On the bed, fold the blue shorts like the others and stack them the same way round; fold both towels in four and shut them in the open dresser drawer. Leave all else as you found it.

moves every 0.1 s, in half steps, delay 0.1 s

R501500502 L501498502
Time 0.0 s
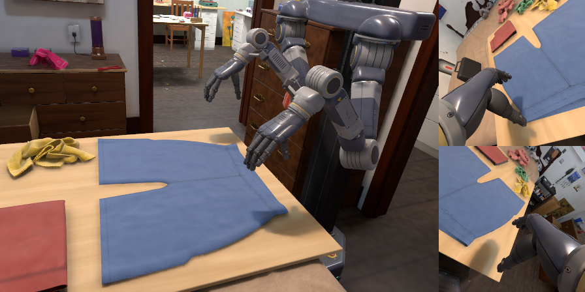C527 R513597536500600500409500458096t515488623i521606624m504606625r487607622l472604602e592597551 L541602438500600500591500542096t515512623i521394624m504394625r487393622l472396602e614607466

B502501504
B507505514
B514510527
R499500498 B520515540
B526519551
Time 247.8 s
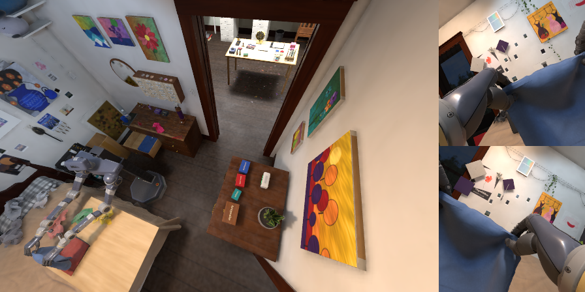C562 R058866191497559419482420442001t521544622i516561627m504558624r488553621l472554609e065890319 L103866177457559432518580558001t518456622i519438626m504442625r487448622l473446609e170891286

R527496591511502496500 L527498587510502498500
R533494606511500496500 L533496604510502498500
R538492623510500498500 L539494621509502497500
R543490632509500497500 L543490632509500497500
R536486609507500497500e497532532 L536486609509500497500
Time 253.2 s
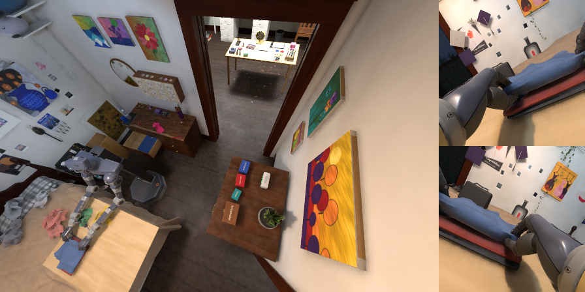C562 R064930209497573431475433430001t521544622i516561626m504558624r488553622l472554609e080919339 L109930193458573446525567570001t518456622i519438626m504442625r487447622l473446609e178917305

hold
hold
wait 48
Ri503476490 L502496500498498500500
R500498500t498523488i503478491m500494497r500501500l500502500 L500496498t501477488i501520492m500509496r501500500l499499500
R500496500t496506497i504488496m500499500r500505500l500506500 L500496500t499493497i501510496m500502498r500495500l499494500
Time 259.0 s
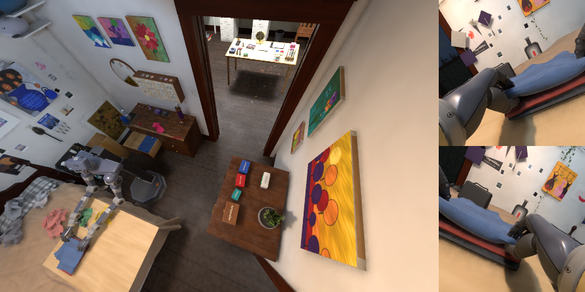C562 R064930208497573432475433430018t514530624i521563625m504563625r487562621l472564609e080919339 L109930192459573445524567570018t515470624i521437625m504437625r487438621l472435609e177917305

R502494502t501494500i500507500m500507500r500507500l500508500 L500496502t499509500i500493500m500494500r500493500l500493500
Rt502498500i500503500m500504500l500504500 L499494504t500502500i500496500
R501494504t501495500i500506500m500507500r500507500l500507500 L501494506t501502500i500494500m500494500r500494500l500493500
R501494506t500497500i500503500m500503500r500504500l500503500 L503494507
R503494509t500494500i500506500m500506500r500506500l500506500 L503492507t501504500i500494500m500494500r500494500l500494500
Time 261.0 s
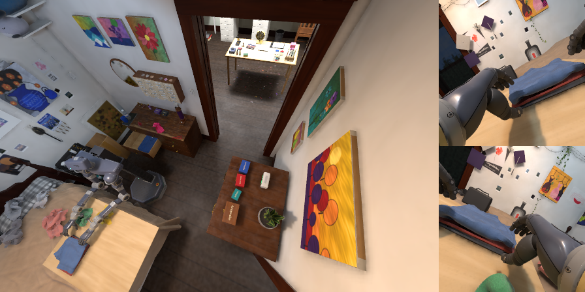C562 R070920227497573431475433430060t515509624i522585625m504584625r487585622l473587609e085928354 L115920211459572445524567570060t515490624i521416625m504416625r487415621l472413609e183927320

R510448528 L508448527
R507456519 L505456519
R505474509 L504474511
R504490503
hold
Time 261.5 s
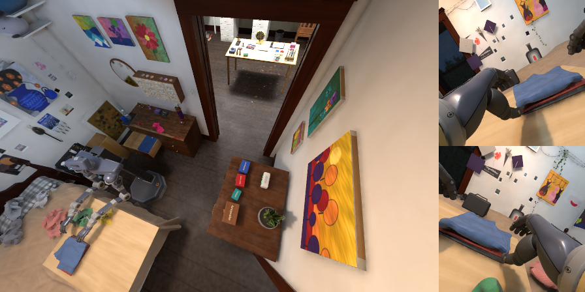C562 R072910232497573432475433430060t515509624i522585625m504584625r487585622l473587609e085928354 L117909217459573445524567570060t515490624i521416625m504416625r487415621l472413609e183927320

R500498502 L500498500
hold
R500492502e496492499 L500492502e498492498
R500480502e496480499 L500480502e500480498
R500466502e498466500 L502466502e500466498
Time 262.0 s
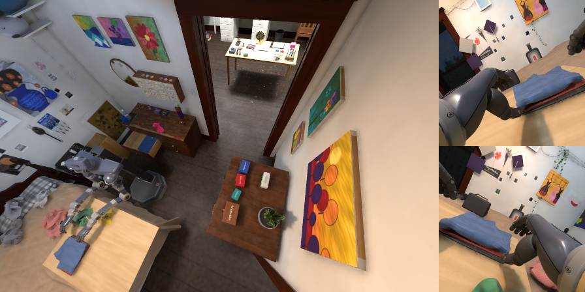C562 R072909232497573432475433430060t515509624i522585625m504584625r487585622l473587609e084928354 L117909216459573445524567570060t515490624i521416625m504416625r487415621l472413609e183927320

R502456502e498458498 L502456502e498458498
R502446502e499456494 L502448502e497456495
R502448502e499458494 L500450502e497456493
R502456502e498458498 L500456502e499458496
R500462502e500460500 L502460502e500458498
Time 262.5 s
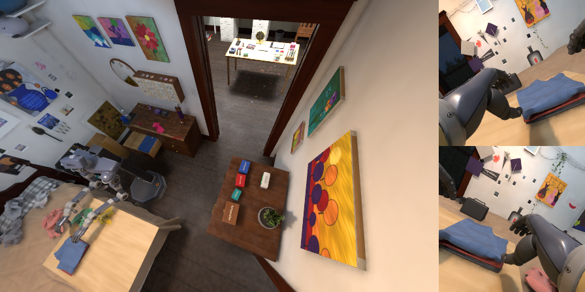C562 R073896232497573431475433430060t515509624i522585625m504584625r487585622l473587609e084915353 L117896216459573445524567570060t515490624i521416625m504416625r487415621l472413609e183914319

R500460502e500460500 L502460502e500458498
R502460502e500460498 L500458502e498458498
R502460502e500460498 L500458502e498458498
R500458502e498458498 L502458502e498458498
R500456502e498458498 L502458502e500458498
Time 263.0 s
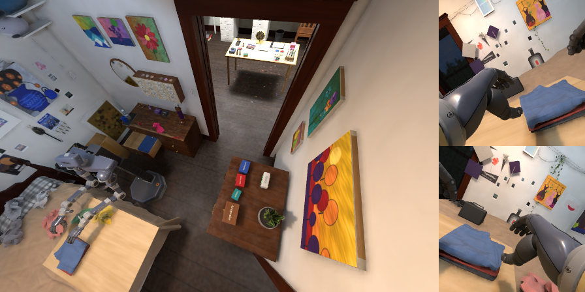C562 R072886232497573432475433430060t515509624i522585625m504584625r487585622l473587609e084906354 L117886216459573445524567570060t515490624i521416625m504416625r487415621l472413609e183905319

R502458502e500458498 L500458502e500458498
R502458502e500458498 L500458502e498458498
R500460502e500458500 L502460502e498458500
R500468502e500460502 L502468502e502460502
R500480502e501470504 L500480502e502470502
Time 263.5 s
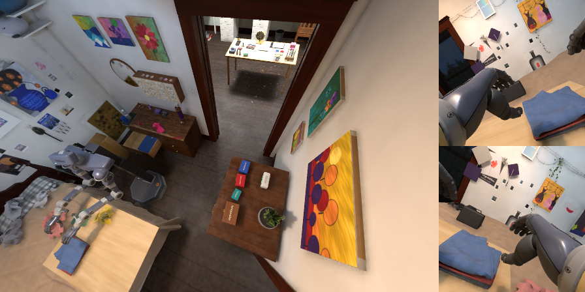C562 R072874232497573431475433430060t515509624i522585625m504584625r487585622l473587609e084894354 L117874216459573445524567570060t515490624i521416625m504416625r487415621l472413609e183893319

hold
hold
L502498502
hold
R502496502
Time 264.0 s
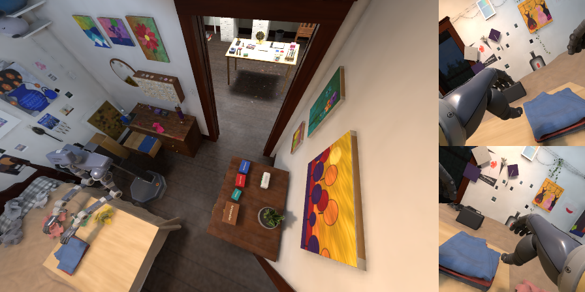C562 R072872232497573432475433430060t515509624i522585625m504584625r487585622l473587609e084891354 L117872216459573445524567570060t515490624i521416625m504416625r487415621l472413609e183890320

R501498508i499499500 L503498507500500498500l500501500
R501502522506500499500 L511502520505500495500
R500506540514500498500t500501500i500499500r500499500l500499500 L519506535511498492500t500499500i500501500m500501500r500501500
R500508555518500499500 L525508548516498490500
R500510565522502499500i500499500r500498500l500499500 L528508559518498489500t500498500l500501500
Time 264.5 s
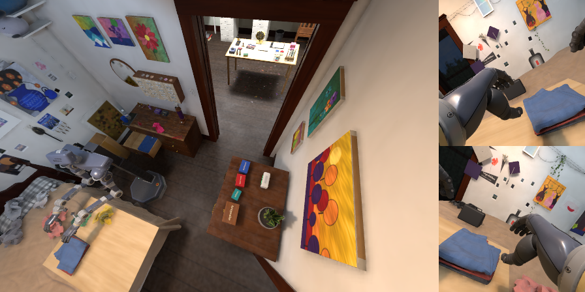C562 R072873239498577437474438425059t515509624i521584625m504584625r487585622l473586609e085892358 L120873222463577449527562574059t515490624i521416625m504416625r487416621l472414609e184891323

R499514575527502498500t501506500i500497500m500498500r500499500 L533512566522496485500t500499500i500501500m500501500r500501500
R496516580529502498500t500501500i500499500m500499500r500498500l500499500 L536514570525496483500t500498500r500502500l500501500
R497516587531502498500t501507500i500496500m500497500r500499500 L539518575527496482500t500494500i500504500m500502500l500501500
R497516590533502499500t500499500i500499500m500498500r500499500l500499500 L543518579527496482500t500499500i500501500m500501500l500501500
R497518590535500497500t500499500r500499500l500499500 L543518581527496482500i500501500m500502500r500501500l500501500
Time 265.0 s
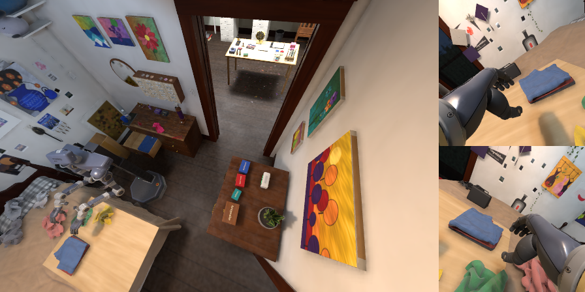C562 R072878258498590456472457414054t515513625i521581625m504582625r487583622l473584609e086893363 L129878239475590464531542585055t515487624i521418625m504417625r487418621l473415609e186893328

R499520589533500497500t500499500m500499500r500498500l500499500 L541518581527496482500t500501500i500501500r500501500l500501500
R499520587533502499500l500499500 L539518575527496482500r500501500l500501500
R498516581531502498500t500501500i500499500l500499500 L538518570527496482500t500498500r500501500l500501500
R497514572527500498500m500499500 L533516564523498483500t500494500i500503500m500502500r500501500
R499514563524500500500t500501500r500499500l500499500 L530514555520498487500t500499500i500501500m500501500r500501500l500501500
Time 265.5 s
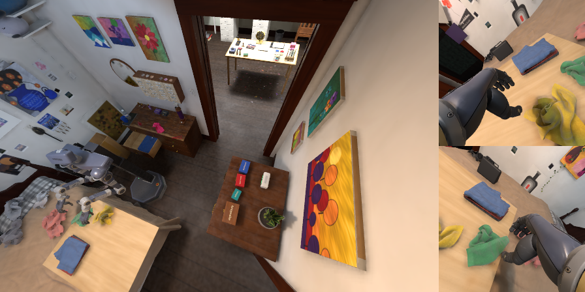C562 R071884285500599486470487405052t515514625i521580625m504580625r487581622l473583609e087894367 L142884262493599489532513594051t515486624i521420625m504419625r487419622l473417609e187894333

R498512552520502499500 L525510546516498488500m500501500r500501500
R498508538514502498500 L517506535511498492500
R499504520 L510504518
L503502505502500498500
hold
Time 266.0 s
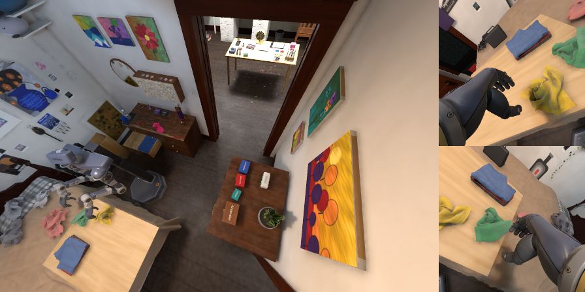C562 R071886296501600499470499405051t515514625i521580625m504580625r487580622l473582609e087895369 L147886272500600499531501595050t515485624i521421625m504420625r487420622l473418609e188894334

R502498500
L500498502
hold
hold
R500500500
hold
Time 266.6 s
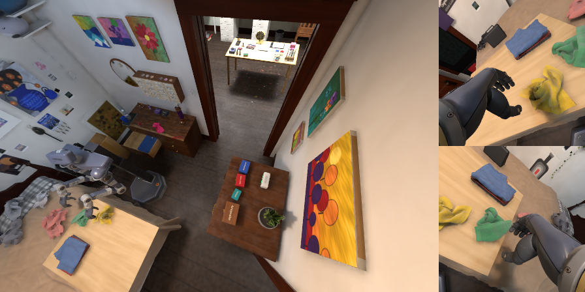C562 R071886296501600499470500405051t515514625i521580625m504580625r487580622l473582609e087895368 L147886272500600500531500595050t515486624i521421625m504420625r487420622l473418609e188894333

hold
hold
B499502496
B496507488
B492514477
B489520466
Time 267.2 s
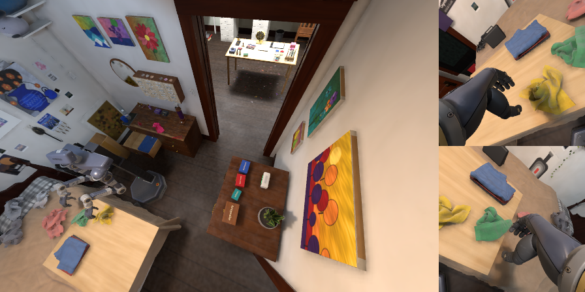C562 R070887298501600499467500406051t515514625i521580625m504580625r487580622l473582609e090895371 L146886272501600500533500594050t515486624i521421625m504420625r487420622l473418609e189894333

B486526456
B484531447
B482536439
B480540433
B479543429
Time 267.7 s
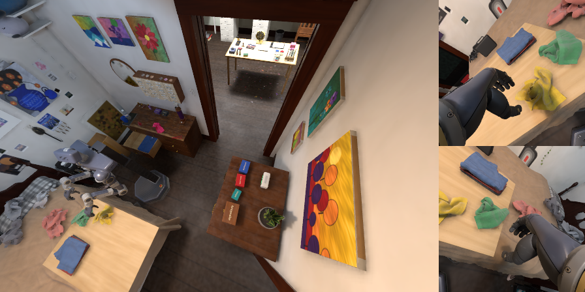C562 R074886317501600499449500414051t515514625i521580625m504580625r487580622l473582609e109895387 L143886277501600500551500586050t515486624i521421625m504420625r487420622l473418609e197894328

B478544425
B478545423
B478546423
R502500500 B478545424
B479543427
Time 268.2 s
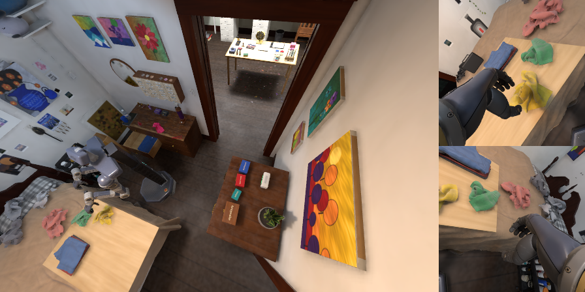C562 R085886344500600499427499432051t515514625i521580625m504580625r487580622l473582609e139895400 L140886286500600499574500568050t515486624i521421625m504420625r487420622l473418609e207894318

B480540432
B482537438
B484532445
B486527454
B488521464
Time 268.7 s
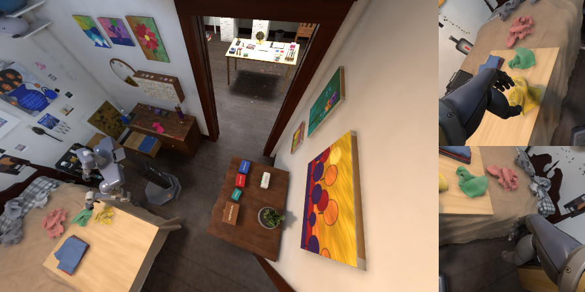C562 R101886362500600499412499452051t515514625i521580625m504580625r487580622l473582609e164895404 L140886292500600500588500548050t515486624i521421625m504420625r487420622l473418609e212894309

B492515474
B495509484
hold
hold
R507500483500502500500i500499500m500499500 L490502488500504500500r500501500 B500500500
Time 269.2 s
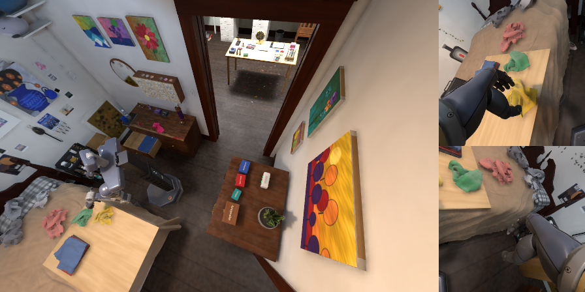C562 R106886367500600499409499458051t515514625i521580625m504580625r487580622l473582609e170895405 L140886294500600500591500542050t515486624i521421625m504420625r487420622l473418609e213894307

R516500458498504500500r500499500l500499500 L480504473500508500500t500499500l500501500
R523500441498506500500t500505500i500497500m500498500 L474506460502508500500t500495500i500503500m500502500r500501500
R524504431500506500500t500502500i500498500r500498500l500498500 L468510455502510500500t500498500i500502500r500502500l500502500
R523508425500508500500t500506500i500497500m500498500l500499500 L463514450502512502500t500495500i500503500
R524512419498508500500t499500500i500500501m500499500r500498500l500498500 L459518449502514502500t501500500i500501500r500502500l500502500
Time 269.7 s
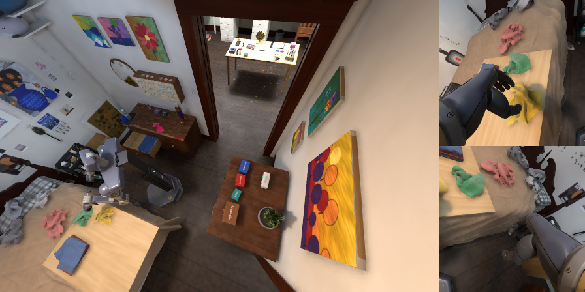C562 R110887353500600499407500462046t515517625i521577625m504578625r487578622l473580609e169894401 L133888285501600501594499534045t515483624i521423625m504422625r487422622l473420609e208893303

R527518415496508499500t500499500i500499500m500499500l500499500 L457524447502516502500t500501500m500501500
R527524413498510500500t500500499r500498500l500498500 L458528445502518500500t500501500r500502500l500502500
R527528411498512500500t500501500i500498500m500499500 L458532443502518500500t500495500i500503500m500501500
R527534411496512499500t501500500i500499500r500498500l500498500 L458538443502518502500t500498500i500502500m500503500r500502500l500502500
R525540413496510499500t500505500i500497500m500498500 L459542447502518502500t500494499i500504499
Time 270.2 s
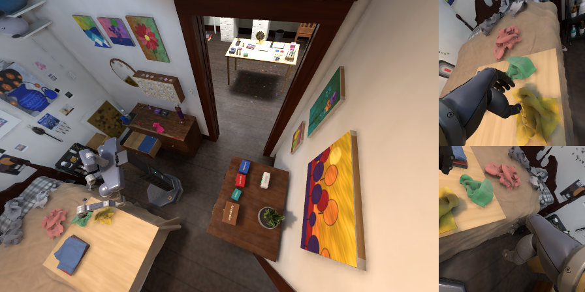C562 R116893331501600497404500471043t515518624i521576625m504576625r488576622l472578609e166892395 L121895272501600503598499520042t515481624i521424625m504423625r487424622l473422609e203890298

R522544418496510499500t500502500m500497500r500498500l500498500 L461544452502520502500t499500500i500501500m500503500r500502500l500502500
R521548424496512499500t500506499i500496499 L464548456502520502500t500496500i500502500m500501500
R519550428498512500500t500501500i500498500m500498500r500498500l500498500 L469552461502520502500t500500501m500502500r500502500l500502500
R514552435498512500500t500504500i500498500 L475552466502518500500t500495500i500502500r500502500
R511554443496510499500t500499500i500500501m500498500r500498500l500498500 L478552470502518500500t500501500i500501500m500502500l500502500
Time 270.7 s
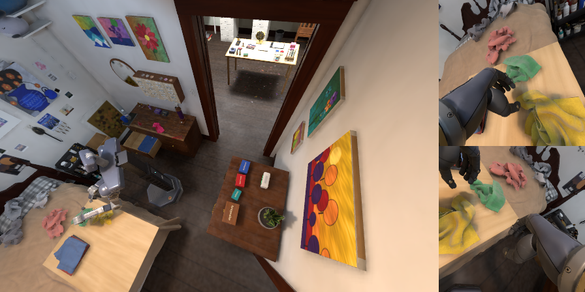C562 R123908306501600495402500482035t515523624i521572625m504573625r488573622l472575609e163889383 L110910257501600506600499499034t515477625i521428625m504427625r488427622l473425609e196885289

R509552451496510499500t500503500i500498500 L481550477502514502500
R506550456496508499500t500498500i501500500 L484550484500508502500
R505554464i500501500 L488552486
R504558470i500501500 L490554488
R502558476 L493552493500500500500
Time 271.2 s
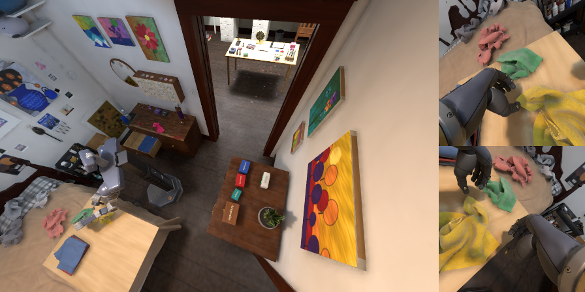C562 R124921294501600493401500489033t515523624i521571625m504571625r488572622l472574609e163886377 L105924251501600507600500490034t515478624i521429625m504429625r488428622l473426609e193882286

R501556480 L495548495
R500550486 L496540497
R501538490 L500532500
R501520496 L502516502
hold
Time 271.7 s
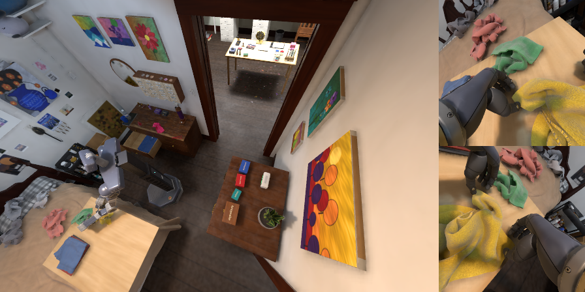C562 R124937288501600493401500489034t515522624i521571625m504571625r488572622l472574609e164884373 L104937249501600507600499490034t515478624i521429625m504429625r488428622l473426609e191880285

R501498504 L502498502
hold
R499500504 L500498502
R500506502 L499504504
R499512504 L501510508
